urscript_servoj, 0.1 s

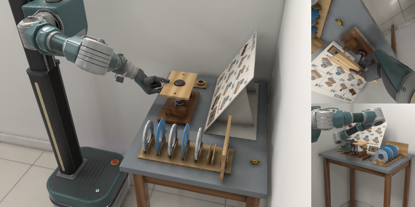R joints 92 25 -128 128 8 -78 -63, 505 7 897, 97 25 6, 6 2 -100, 4, tips 15 34 124, 23 52 126, 6 52 124, -9 41 57, -21 38 54. Torso joints 652. Base. Camera 842 -1023 1540, -29 77 -56, 95 32 -5
servoj([1.6101, 0.4362, -2.2255, 2.2403, 0.1434, -1.3548, -1.0948])
rq_move(245)
set_thumb([0.015, 0.034, 0.124])
set_index([0.023, 0.052, 0.126])
set_middle([0.006, 0.052, 0.124])
set_ring([-0.009, 0.041, 0.057])
set_little([-0.021, 0.038, 0.054])
set_torso([0.652])
set_base([0.000, 0.000, 0.0000])

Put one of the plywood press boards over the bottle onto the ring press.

servoj([1.6101, 0.4531, -2.1937, 2.2401, 0.2053, -1.3192, -1.1285])
rq_move(255)
set_thumb([0.017, 0.057, 0.115])
set_index([0.020, 0.038, 0.120])
set_middle([0.005, 0.043, 0.119])
set_ring([-0.010, 0.041, 0.058])
set_little([-0.020, 0.038, 0.054])
